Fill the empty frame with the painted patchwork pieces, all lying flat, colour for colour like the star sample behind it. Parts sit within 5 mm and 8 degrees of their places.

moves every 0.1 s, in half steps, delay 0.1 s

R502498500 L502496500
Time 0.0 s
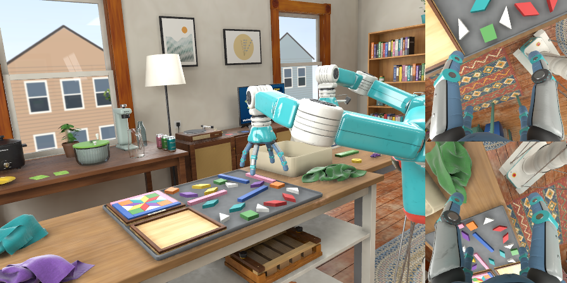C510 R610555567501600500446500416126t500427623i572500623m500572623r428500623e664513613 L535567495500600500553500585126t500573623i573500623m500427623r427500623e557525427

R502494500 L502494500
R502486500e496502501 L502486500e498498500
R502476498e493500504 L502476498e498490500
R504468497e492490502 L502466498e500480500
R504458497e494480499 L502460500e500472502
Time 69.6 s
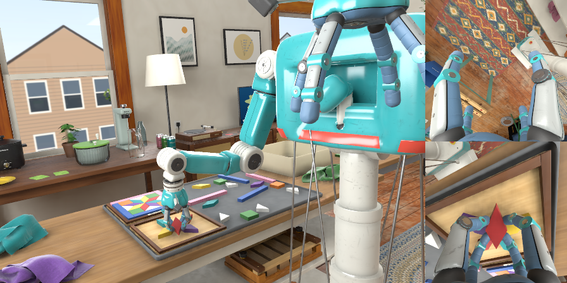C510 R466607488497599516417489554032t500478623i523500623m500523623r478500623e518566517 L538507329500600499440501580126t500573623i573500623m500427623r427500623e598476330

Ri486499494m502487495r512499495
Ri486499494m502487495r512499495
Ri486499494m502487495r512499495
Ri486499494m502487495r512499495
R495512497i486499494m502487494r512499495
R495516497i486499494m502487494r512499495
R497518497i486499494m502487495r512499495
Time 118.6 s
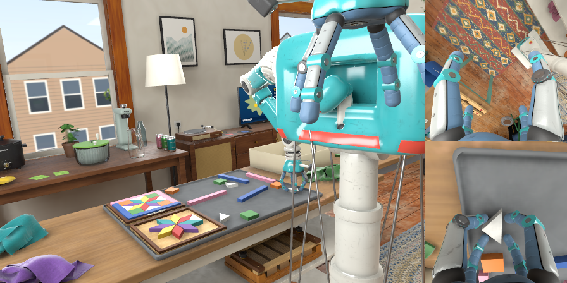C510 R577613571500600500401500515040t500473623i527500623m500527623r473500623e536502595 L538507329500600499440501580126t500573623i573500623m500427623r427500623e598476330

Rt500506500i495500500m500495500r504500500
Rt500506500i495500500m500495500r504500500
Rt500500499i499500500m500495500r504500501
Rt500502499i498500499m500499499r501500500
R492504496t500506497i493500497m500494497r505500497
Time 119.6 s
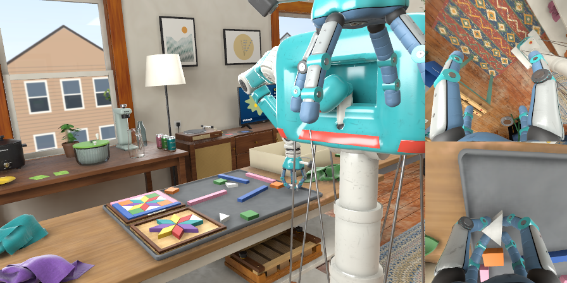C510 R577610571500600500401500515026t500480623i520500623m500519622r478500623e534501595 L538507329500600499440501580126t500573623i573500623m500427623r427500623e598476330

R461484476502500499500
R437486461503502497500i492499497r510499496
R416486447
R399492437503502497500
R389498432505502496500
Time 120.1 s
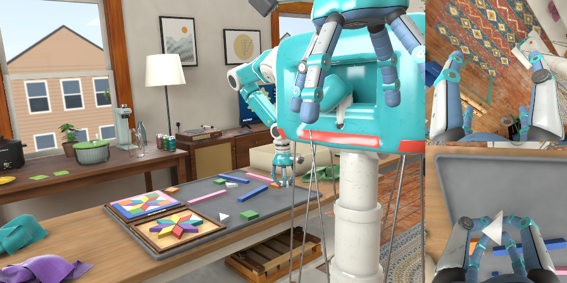C510 R563603563502600501401502516026t500480623i520500623m500519623r478500623e523497592 L538507329500600499440501580126t500573623i573500623m500427623r427500623e598476330

R386502429505502496500
R386504429505502494500
R386506431505504494500i492499497m499493497r510499496
R388506430505504494500i492498497m499493497r510499496
R390508430505504494500i492498497m499493497r510498496
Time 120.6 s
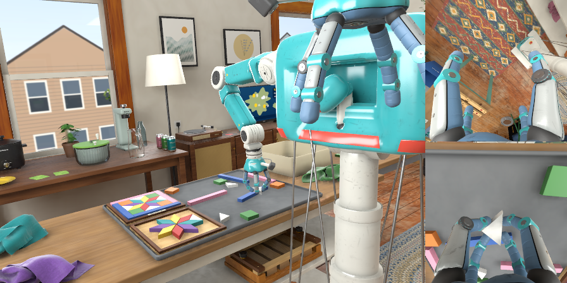C510 R534603544506600504401505516026t500480623i520500623m500519623r478500623e506498584 L538507329500600499439501580126t500573623i573500623m500427623r427500623e598476330

R389508432505504494500i492498497m499493497r510498496
R387506433505502494500i492498497m499494498r510498496
R387506433505502494500i492498497m499494498r510498496
R387506433505502496500i492498497m499494498r510498496
R387506435505502496500i492498497m499493497r510498496
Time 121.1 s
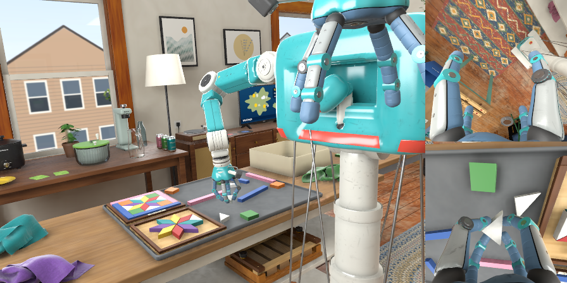C510 R505603526512599507402510518026t500480623i520500623m500519623r478500623e494505575 L538507329500600499439501580126t500573623i573500623m500427623r427500623e598476330

R387506435505502496500i492498497m499494497r510498496
R385506433505502496500t500509497i492498497m499494498r511498496e474508470
R385506433503502497500i492498497m499494498r511498496e473504467
R384506436503502497500i492498497m499494498r511498496
R383508434503502497500t500509496i492498497m499494497r511498495
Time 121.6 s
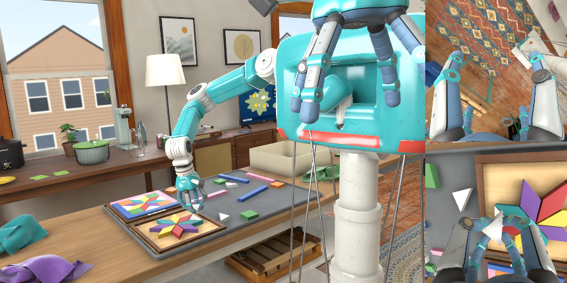C510 R476603507516598510403514519026t500480624i520500623m500520623r478500623e482516558 L538507329500600499439501580126t500573623i573500623m500427623r427500623e598476330

R383512434504502499500i492498497m499494497r511498495
R387518441504504499500i491498497m498493497r511498495
R394524456506506498500i491498496m498493497r511498495
R413524475504508501500t500510496i490497496m498492497r512498495
R431522492504510501500t500511495i489497495m498490496r514497494
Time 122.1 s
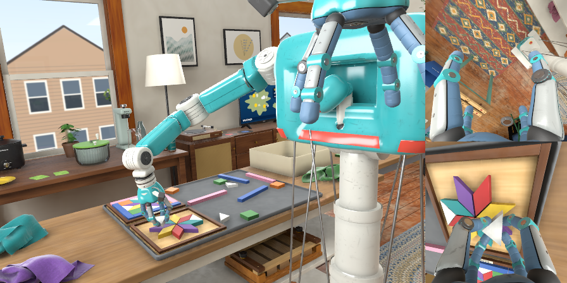C510 R451605491520597513404518520026t500480624i520500623m500519622r478500623e474525533 L537507329500600499439501580126t500573623i573500623m500427623r427500623e598476330

R452522507t500510496i490497496m498492497r513497495
R467524515505508503500t500508496i492497497m498495498r511498495
R472522519i493497497m498495498r511497495
R474518518i493497497m498495498r511497495
R475516520t500509496i493497497m498495498r511497495
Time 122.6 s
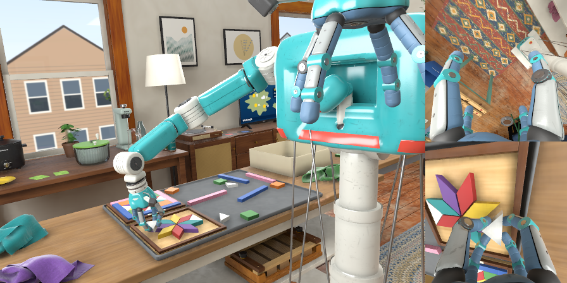C510 R446607489520597513404517521026t500480623i520500623m500520622r478500622e473527525 L538507329500600499439501580126t500573623i573500623m500427623r427500623e598476330

Ri492497497m498495498r511497495
R476514516i492497497m498495498r511497495
Ri492497497m498495498r511497496
Ri492497497m498495498r511497496
Ri492497497m498495498r511497495
R477512513i492497497m498495498r511497495
R479512513i492497497m498495498r511497495
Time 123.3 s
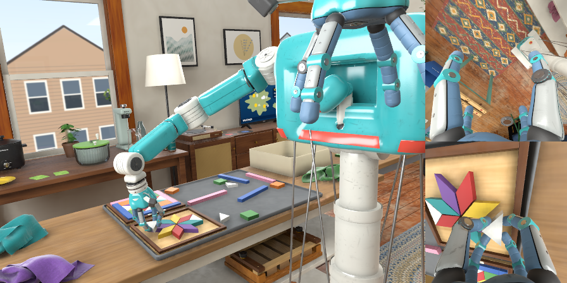C510 R446608489520597513404517521026t500480623i520500623m500520622r478500622e473527525 L538507329500600499439501580126t500573623i573500623m500427623r427500623e598476330

Ri492497497m498495498r511497495
Ri492497497m498495499r511497496
Ri492497497m498495499r511497496
Rt500510496i492497497m498495499r511497496
R478516511502504499500i493497497m498495498r511497495
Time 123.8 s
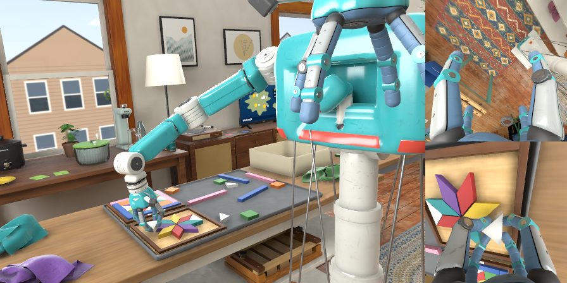C510 R446607489520597513404517521027t500480623i520500623m500520623r478500622e473527525 L538507329500600499439501580126t500573623i573500623m500427623r427500623e598476330

R482518508501502497500t500509496i493497497m498495498r511497495
R483522507503502497500t500508497i492497497m498495498r511497495
R478528511i492497497m498495498r511497496
R476530516t500509496i492497497m498495498r511497495
R479524519t500510496i493497497m498495498r511497495
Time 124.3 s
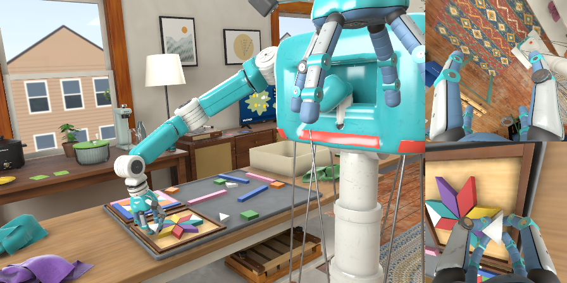C510 R448610488521597513403519518027t500480623i520500623m500520623r478500622e474529523 L538507329500600499439501580126t500573623i573500623m500427623r427500623e598476330

R479518521i493496497m498495498r511497495
R479514519t500509496i492496497m498495498r511497495
R478514517i492496497m498495498r511497495
Ri492496497m498495498r511497495
Ri492496497m498495498r511497495
Ri492497497m498495498r511497495
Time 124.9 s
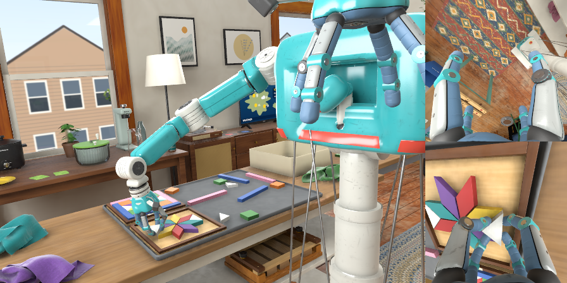C510 R449611489521597513403519518026t500480623i520500623m500520623r478500622e474529524 L538507329500600499439501580126t500573623i573500623m500427623r427500623e598476330

Ri492497497m498495498r511497495
Rt500504498i496498498m499498499r506499498
R476516516t500499500i499500500m500500501r501500500
Rt500499500i502500500m500502500r499500500
Rt500498500i503500500m500503500r497500500
Rt500497500i504500500m500504500r496500500
R477512513t500491500i508500500m500508500r492500500
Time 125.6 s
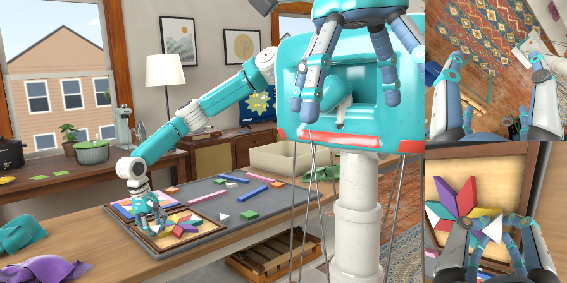C510 R448611489521597513403519518031t500477624i523500623m500522623r476500623e474529524 L538507329500600499439501580126t500573623i573500623m500427623r427500623e598476330

R477508513t500489500i511500500m500511500r490500500
R477500513503506501500r493500500
R477492513
R477488513
R488492514502504499500
